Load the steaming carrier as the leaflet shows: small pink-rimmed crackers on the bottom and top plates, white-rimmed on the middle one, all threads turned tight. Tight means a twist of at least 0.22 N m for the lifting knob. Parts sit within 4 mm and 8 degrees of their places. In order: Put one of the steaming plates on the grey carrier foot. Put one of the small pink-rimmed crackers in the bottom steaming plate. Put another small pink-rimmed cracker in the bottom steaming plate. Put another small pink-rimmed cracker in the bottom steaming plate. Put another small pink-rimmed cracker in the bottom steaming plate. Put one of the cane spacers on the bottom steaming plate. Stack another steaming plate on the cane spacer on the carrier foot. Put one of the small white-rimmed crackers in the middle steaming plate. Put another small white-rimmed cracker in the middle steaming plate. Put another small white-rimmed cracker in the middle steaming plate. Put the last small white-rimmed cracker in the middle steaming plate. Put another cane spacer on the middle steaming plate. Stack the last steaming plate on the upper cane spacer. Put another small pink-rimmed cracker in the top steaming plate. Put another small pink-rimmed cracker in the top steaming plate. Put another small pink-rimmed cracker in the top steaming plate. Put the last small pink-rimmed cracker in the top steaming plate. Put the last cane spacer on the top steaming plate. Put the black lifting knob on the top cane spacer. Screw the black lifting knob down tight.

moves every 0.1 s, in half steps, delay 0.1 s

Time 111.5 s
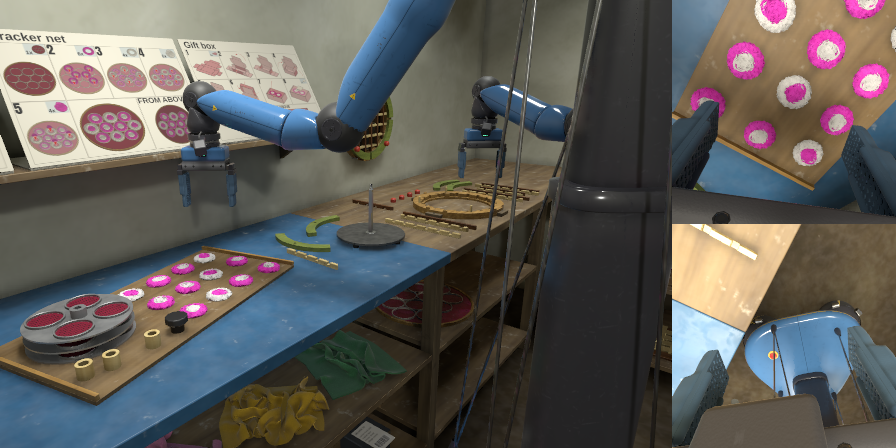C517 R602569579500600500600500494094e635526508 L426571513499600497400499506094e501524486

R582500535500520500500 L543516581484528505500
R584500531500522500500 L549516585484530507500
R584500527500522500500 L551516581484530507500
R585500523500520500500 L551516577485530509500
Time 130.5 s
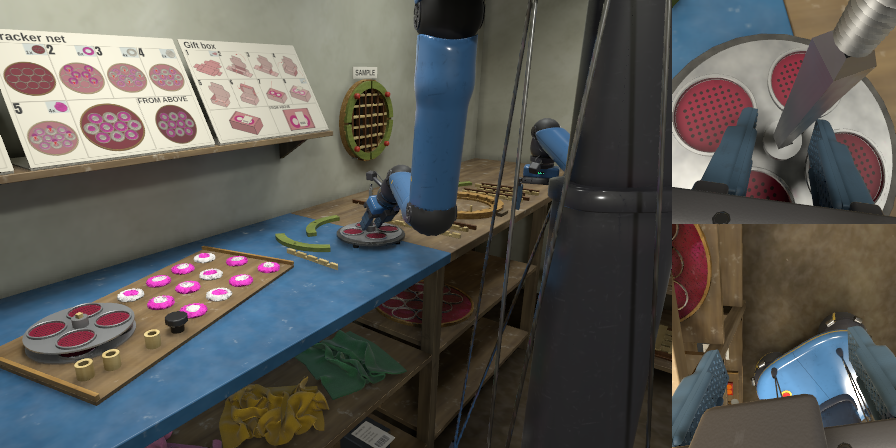C517 R647598591500600500591500458094e651555512 L522609594469574559589500546040e545566479

L514446465
L502438444496494500500
L480444429492486499500
L447468426488476499500
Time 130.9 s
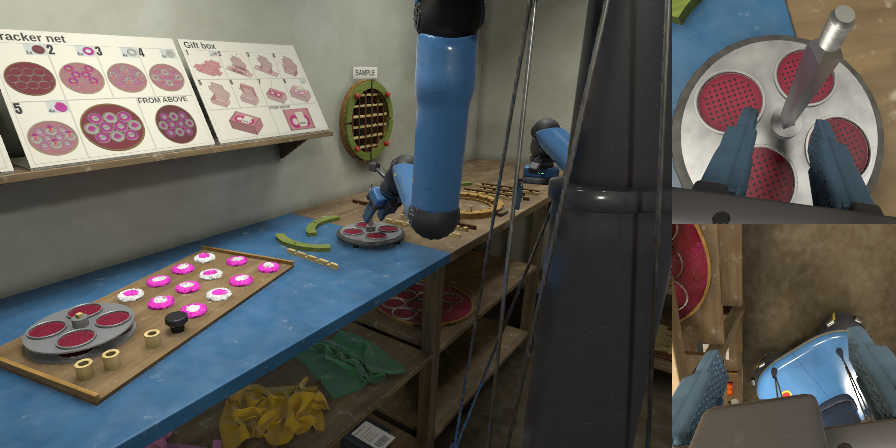C517 R647598590500600500591500458094e651555512 L523598585467575557587501549040e546567471

L416496435486468499500
L399514446488464499500
L395520453490462501500
L392522457490462503500
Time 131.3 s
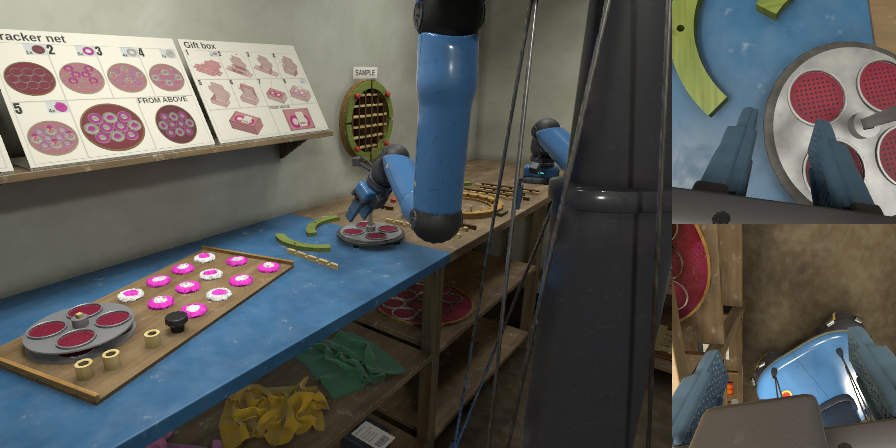C517 R647598591500600501591500458094e651555512 L505598571456580541573505568040e545567471

L390520459492464503533
L390518461494464506500
L390516461496464506500
L390514461498466506500
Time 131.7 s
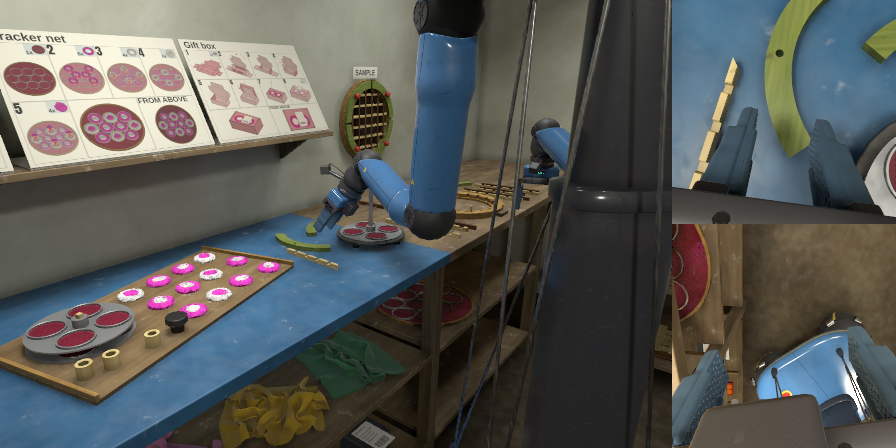C517 R647598590500600501591500458094e651555512 L481602563445580524553511584041e542566477

L390510459498468506500
L390506459500468506500
L392504457502468506500
L395502455502470506500
